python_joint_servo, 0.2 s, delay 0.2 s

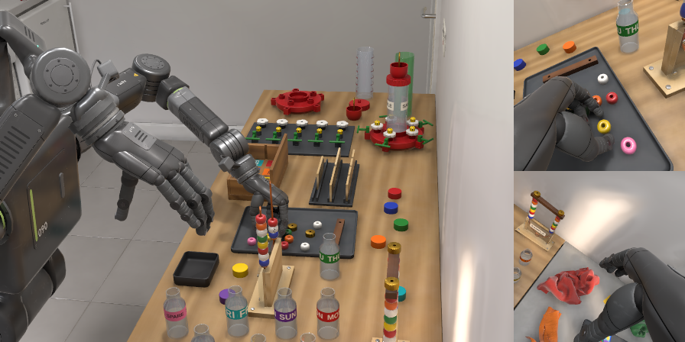R joints 133 58 -77 98 -88 103 -140, 436 -302 432, 0 0 -100, 100 0 0, 96, tips 15 -12 123, 21 106 124, 4 106 125, -13 107 122, -28 104 102. L joints 106 81 -123 116 65 -29 54, 448 310 21, -1 -34 -94, -100 1 0, 16, tips 16 -25 124, 16 -68 125, 7 -43 70, -10 -40 61, -21 -40 56. Torso joints 234. Base. Camera 745 -1081 914, -20 87 -46, 98 20 -5
right.servo_j([2.328, 1.020, -1.350, 1.717, -1.529, 1.802, -2.440])
right.gripper.move(0.096)
right.move_thumb(0.015, -0.012, 0.123)
right.move_index(0.021, 0.106, 0.124)
right.move_middle(0.004, 0.106, 0.125)
right.move_ring(-0.013, 0.107, 0.122)
right.move_little(-0.028, 0.104, 0.102)
left.servo_j([1.846, 1.407, -2.146, 2.029, 1.132, -0.513, 0.949])
left.gripper.move(0.016)
left.move_thumb(0.016, -0.025, 0.124)
left.move_index(0.016, -0.068, 0.125)
left.move_middle(0.007, -0.043, 0.070)
left.move_ring(-0.010, -0.040, 0.061)
left.move_little(-0.021, -0.040, 0.056)
torso.move(0.234)
base.move(0.000, 0.000, 0.000)

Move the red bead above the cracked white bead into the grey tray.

left.servo_j([1.878, 1.426, -2.123, 2.049, 1.184, -0.560, 0.911])
left.move_thumb(0.015, -0.025, 0.124)
left.move_index(0.015, -0.069, 0.125)
left.move_middle(0.007, -0.043, 0.073)
left.move_ring(-0.010, -0.041, 0.066)
left.move_little(-0.021, -0.040, 0.058)
